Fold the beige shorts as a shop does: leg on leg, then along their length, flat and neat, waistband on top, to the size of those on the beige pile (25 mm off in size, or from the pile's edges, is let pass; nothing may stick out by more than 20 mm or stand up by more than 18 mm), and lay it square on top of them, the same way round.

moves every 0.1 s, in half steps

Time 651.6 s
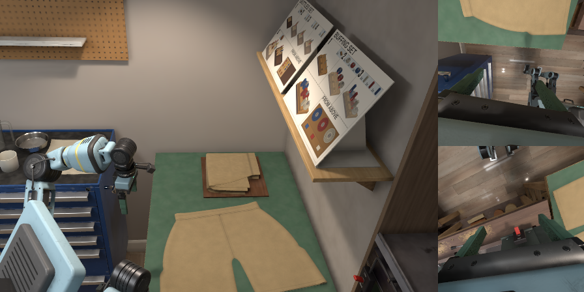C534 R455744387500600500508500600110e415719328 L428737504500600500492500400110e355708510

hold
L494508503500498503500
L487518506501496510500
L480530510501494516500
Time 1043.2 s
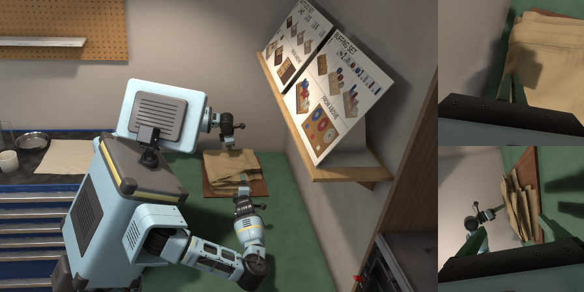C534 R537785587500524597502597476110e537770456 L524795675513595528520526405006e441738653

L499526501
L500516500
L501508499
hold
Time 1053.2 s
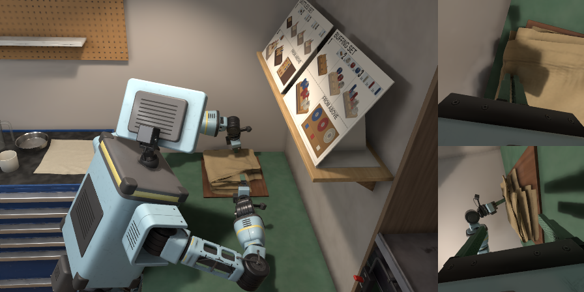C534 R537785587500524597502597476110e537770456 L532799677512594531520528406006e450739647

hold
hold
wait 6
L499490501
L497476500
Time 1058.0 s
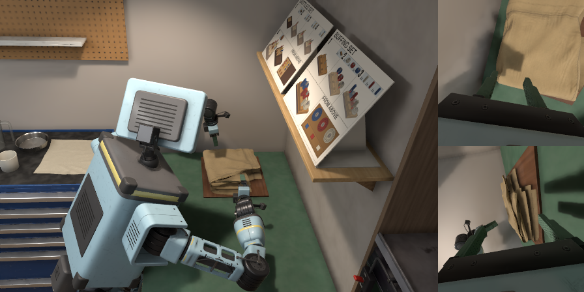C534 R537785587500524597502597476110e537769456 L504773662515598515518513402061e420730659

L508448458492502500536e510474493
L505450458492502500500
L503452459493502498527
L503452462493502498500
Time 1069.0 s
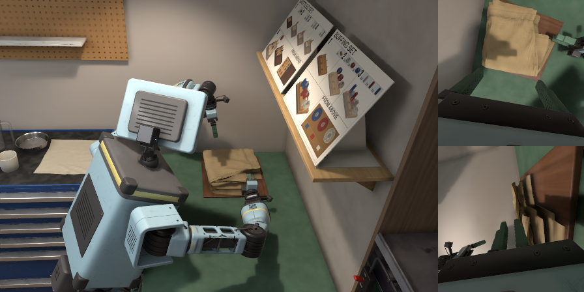C534 R547789612496504600500600496015e538762485 L502746644517598503516500401110e423719657

hold
hold
hold
R499500490 L507504493500500500490
R499500482 L515510484500500500479
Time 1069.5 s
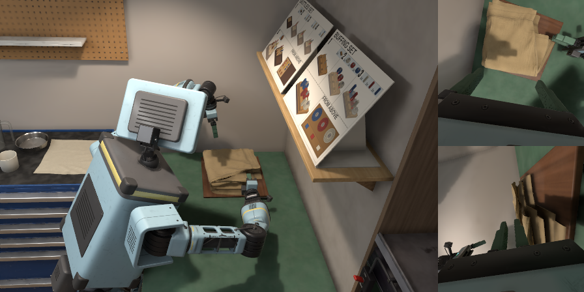C534 R546789612496504600500600496015e538762484 L503746644518598503516500401103e423719656

R499500472500502500500 L520514477
R497498467 L521516473500498500488
R495498462499502499500 L524520470501498501500
R495498459 L527522467501498501489
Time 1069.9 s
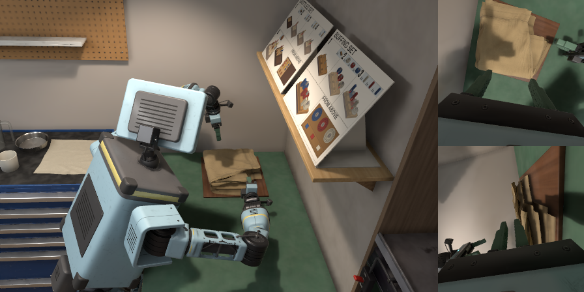C534 R546789605497504600500600496015e539765476 L507750638517599504517501401077e428719655

R495498456499500501500 L530526465e530498489
R495496453499500501500 L530528465501498501489
R494496454497502500500 L530532465
R495496456499502499515 L532536463501498501489
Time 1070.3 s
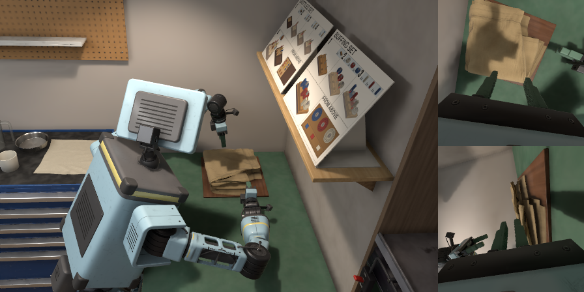C534 R545788595498506600500600494015e539767465 L514756630516599505518502402055e436720652

R496498460 L531540466503498503500
R496498466499500501538 L530540467
R497498473 L528542469501498501500
R497496479500502500540 L528544472504498502500
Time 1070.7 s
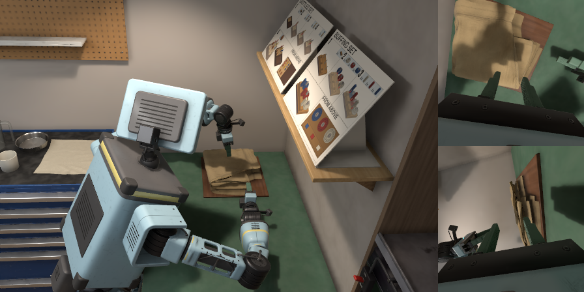C534 R544788587499507600500600493059e538768457 L520765623514599507520504402044e444723649

R498498489500502500531 L527544473504498502500e536508481
L524544476503496503500e532510482
L521546478503496503500e531516483
L519550480503498503500e528518486
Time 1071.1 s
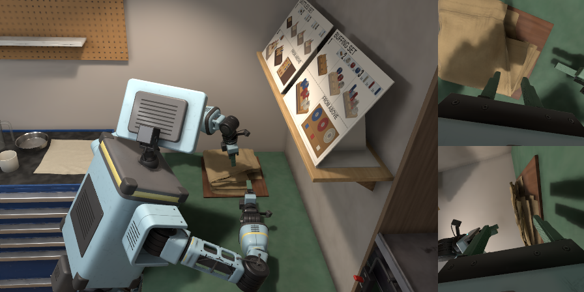C534 R544788585500507600500600493090e537770455 L526775617511599510522507403044e451726645

L519542483504498502500
L516542485504498502500
L512540489504498502500
L510534491501498501500
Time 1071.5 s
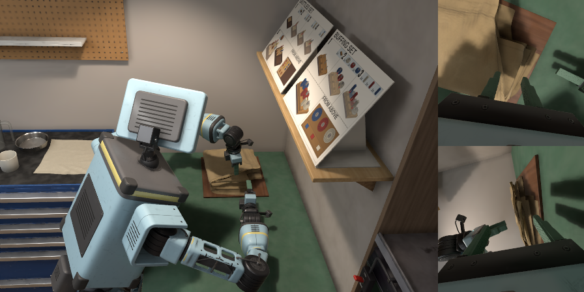C534 R544788586500507600500600493090e537770455 L529784614509599513523511403044e456729642

L509530492501498501500
L507524493501498501500
L504514496
hold
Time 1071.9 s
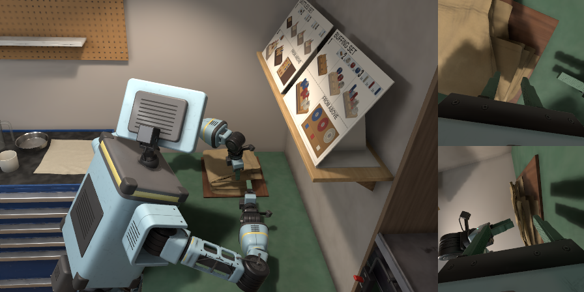C534 R544788586500507600500600493090e537770455 L531789613508599514525512404044e459732640

hold
L501506501503500500500
L501512501504500502496
L504520502504500504500
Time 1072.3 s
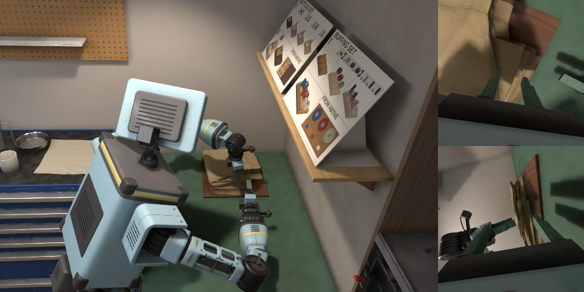C534 R544788586500507600500600493090e537770455 L531791613507599516524514404040e459732639

L504522502504500504493
L504526502506500503500
L504528502
L503528500503500500500e506504495
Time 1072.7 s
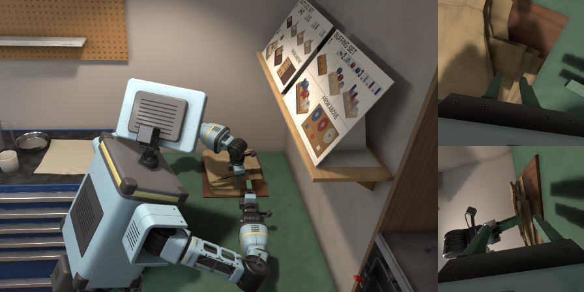C534 R544788586500507600500600493090e537770455 L532797613505598519524517405037e461735637

L500524500503500500500e504502496
L500518500503500500500
L500516500
L501508501
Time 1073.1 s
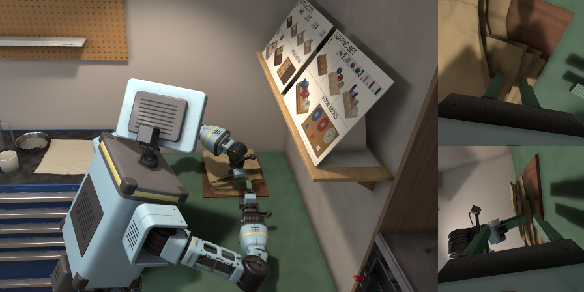C534 R544788586500507600500600493090e537770455 L532800613505598520524519405037e462736637

L501504501500500500494
hold
L500502503500500500489
L498502504
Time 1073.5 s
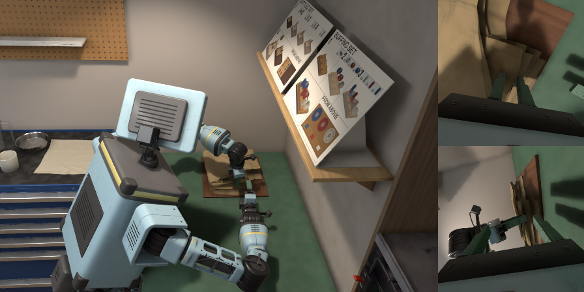C534 R544788585500507600500600493090e537770455 L532801613505598520524518405025e462736637

L498502504501498501494
L498502504
L500502503500500500490
L500502503500500500490
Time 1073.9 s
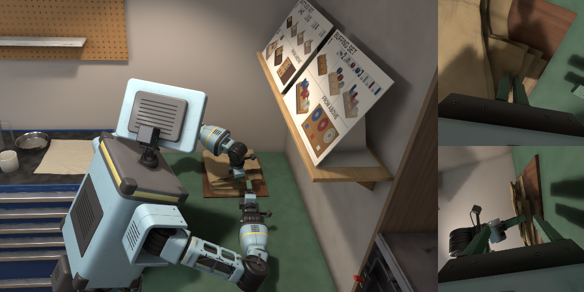C534 R544788585500507600500600493090e537770455 L532801614504598520525519405009e462736637

L500502503500500500497
L500502503
L498504504
L498504504
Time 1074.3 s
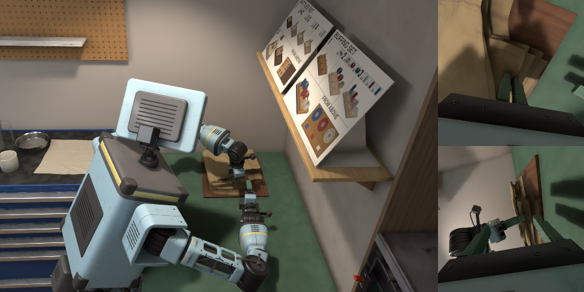C534 R544788585500507600500600493090e537770455 L532800614504598521525519405006e462736637

hold
L500504503
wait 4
L500502503496502498500
L500498503492502497500
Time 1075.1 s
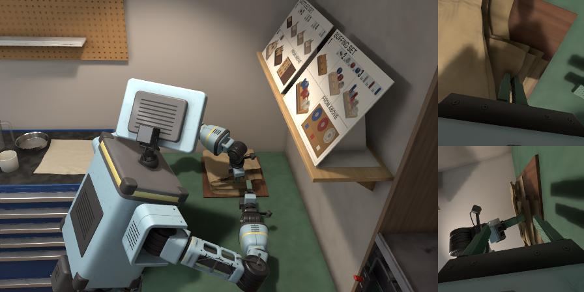C534 R544788585500507600500600493090e537770455 L532800615505598519524518405006e461736638

L497494503487500498490
L497490503485500498500
L499488501480502496500
L499486499476504495500
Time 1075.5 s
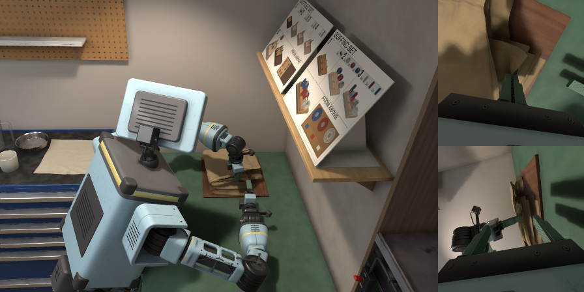C534 R544788586500507600500600493090e537770455 L532798615507599508524506403003e458737641

L499484499475504493500
L497482500472502493500
L497482500471502494500
L497484503471504494500
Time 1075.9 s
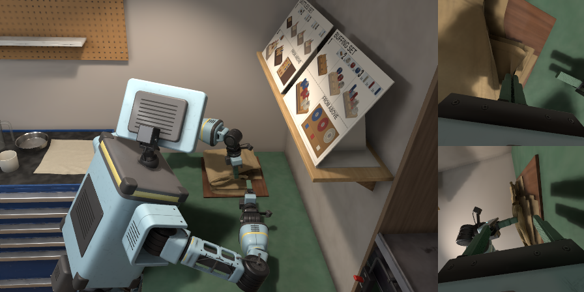C534 R544788586500507600500600493090e537770455 L531794615512599488522486404003e452739646

L497486503472504493500
L496488501475502493500
L497488500479502495500
L499492501483502496500e490506507
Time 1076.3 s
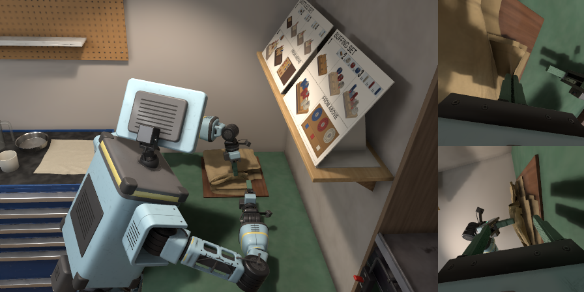C534 R544788586500507600500600493090e537770455 L530791616516594470519467407003e447742649

L500496500490502498500e493500504
L500498500
hold
hold
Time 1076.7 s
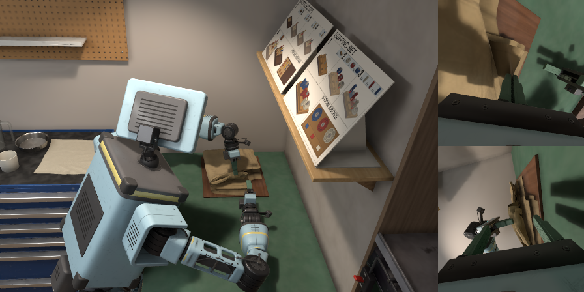C534 R544788586500507600500600493090e537770455 L530791616517593466518463409003e446742650

hold
R502500496 L500502497507498502500
R505500490 L502504493517498504500
R508500488 L503504492524498505500
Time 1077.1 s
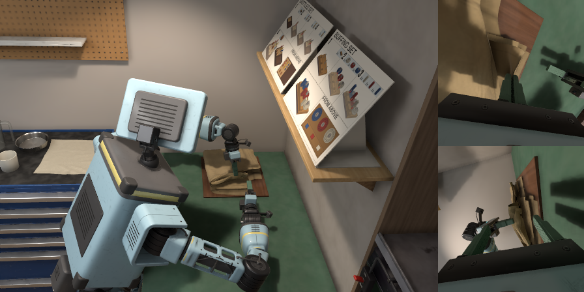C534 R545788584500507600500600493090e537769454 L531791616515595474519471406003e447741649

R508500485 L503506489528498507500
R509500483 L503506489531496507500
R511500482 L503508489532496509500
R509498483 L503508489534496507500
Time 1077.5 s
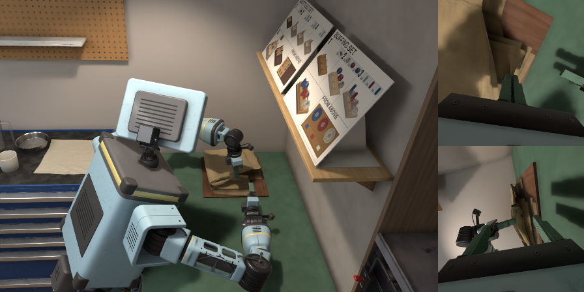C534 R546788581500507600500600493090e538765452 L531793613510599497523495403003e454737644

R508500485 L503510489532496506500e538476468
R506500486 L503510489531498507500
R506500489 L505510490529498506500
L505512490527496506500
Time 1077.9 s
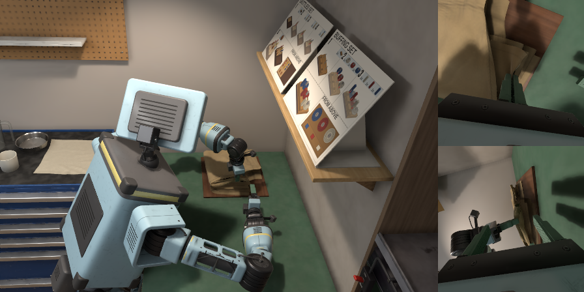C534 R548788578500507600500600493090e539762450 L532795611505598520524519405003e462733637

L502512490524496505500
L502512493518498505500
L503510494517500504500
L502508496513500502500
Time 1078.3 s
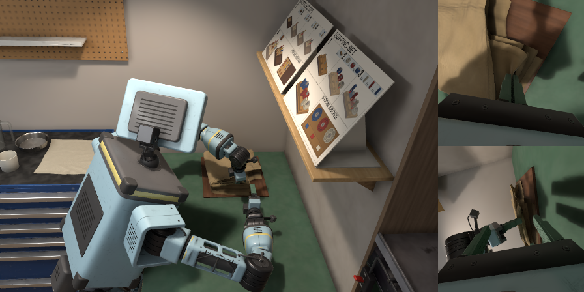C534 R548788578500507600500600493090e539761450 L532798610501594534525533409003e467733631

L500506494508500503500
L500504497504498502500
hold
hold
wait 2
